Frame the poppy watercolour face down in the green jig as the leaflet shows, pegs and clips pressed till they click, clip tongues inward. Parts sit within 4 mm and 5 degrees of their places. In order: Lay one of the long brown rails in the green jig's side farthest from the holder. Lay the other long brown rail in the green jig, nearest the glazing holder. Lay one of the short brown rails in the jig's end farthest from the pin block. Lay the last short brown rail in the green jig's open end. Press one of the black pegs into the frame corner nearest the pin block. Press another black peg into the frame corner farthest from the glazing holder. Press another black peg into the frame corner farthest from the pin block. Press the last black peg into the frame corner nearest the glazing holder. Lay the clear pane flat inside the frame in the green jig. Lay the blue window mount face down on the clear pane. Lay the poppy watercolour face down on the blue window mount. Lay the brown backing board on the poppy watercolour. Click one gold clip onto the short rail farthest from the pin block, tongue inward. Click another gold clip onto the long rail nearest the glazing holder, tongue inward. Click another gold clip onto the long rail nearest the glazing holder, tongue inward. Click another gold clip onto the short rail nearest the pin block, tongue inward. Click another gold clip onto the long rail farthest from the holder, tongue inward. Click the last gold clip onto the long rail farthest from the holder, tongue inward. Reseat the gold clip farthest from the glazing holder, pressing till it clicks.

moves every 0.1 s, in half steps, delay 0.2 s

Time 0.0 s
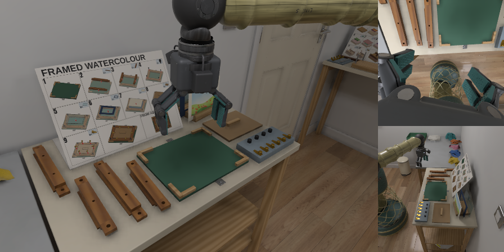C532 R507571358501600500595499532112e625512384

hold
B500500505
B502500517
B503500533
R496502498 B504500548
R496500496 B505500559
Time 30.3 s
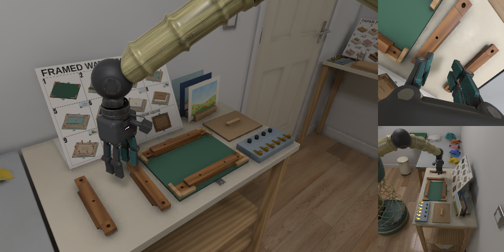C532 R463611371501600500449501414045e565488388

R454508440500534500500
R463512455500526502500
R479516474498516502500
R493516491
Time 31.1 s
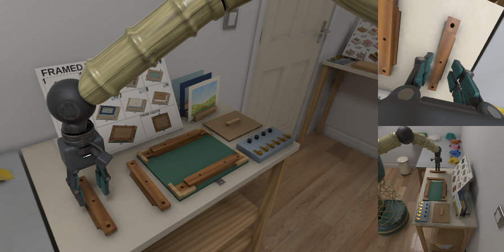C532 R450616354501600500422501437045e548491373

hold
R502500502
hold
hold
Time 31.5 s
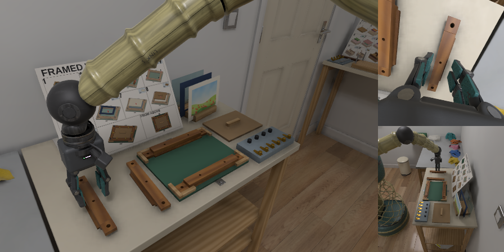C532 R450616354501600500422501437045e548491373

hold
R500514500
R500530500
R500536500
R500530502e489512493
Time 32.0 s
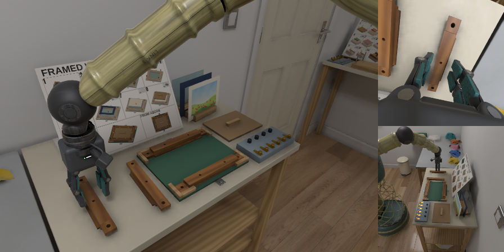C532 R450618354501600500422501437045e547493373

R500520502e491508493
R498510498e496506496
R498506498e498502498
R500502498
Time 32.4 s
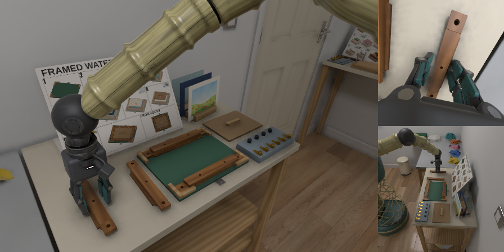C532 R450624355501600500422501437045e546495372

hold
R500500498500500500460
R500500500500500500460
R500500500500500500460
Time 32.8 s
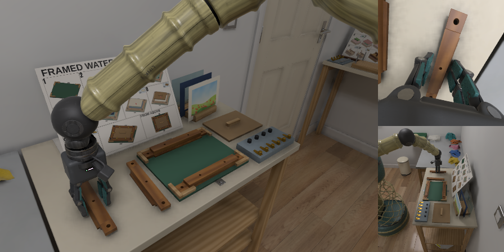C532 R450624354501600500422501437045e545495372

R500498500500500500469
hold
hold
R500470500
R502442502502496500500
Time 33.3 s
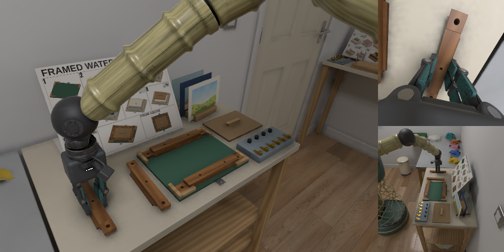C532 R450624354501600500422501437027e545495372

R513432509502474498500
R526444518500446496500
R533466527499428494500
R537486530501418494500
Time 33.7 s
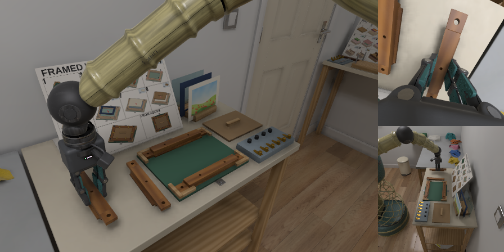C532 R451615355501600501428502431027e549490373

R537496528501414494500
R537498528501414492500e532512535
R539500530501414492500e529510531
R539500530501416494500
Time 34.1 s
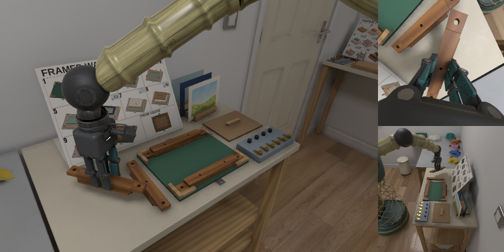C532 R459610361504600503480504402027e558491383

R539500530501416492500
R539500530501414492500
R537498530499414490500
R537498530497414488500
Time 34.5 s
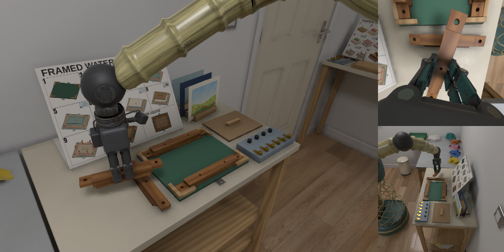C532 R468610369507599508551503414027e567494392

R539500526494416484500
R537500526494418484500
R535500527497422486500e526506519
R535500527497426488500e526504518
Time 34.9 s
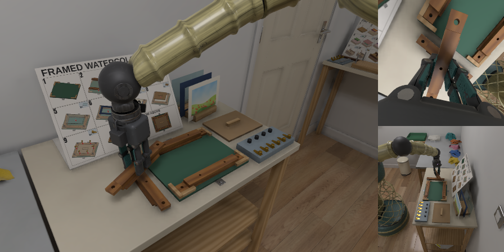C532 R477610375510599510592494462027e575497399

R531500525497430488500e526504516
R528502523497434488500
R526502519497440490500
R524502518497446490500
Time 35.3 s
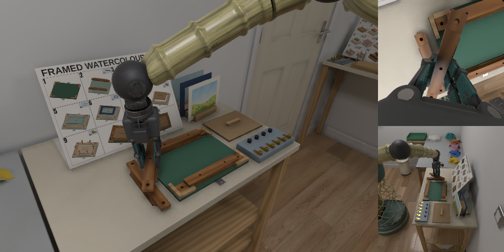C532 R484610381513598514597485517027e581498403

R522504516499452492500
R518508514499460492500
R511514509499474494500
R504516504500488498500
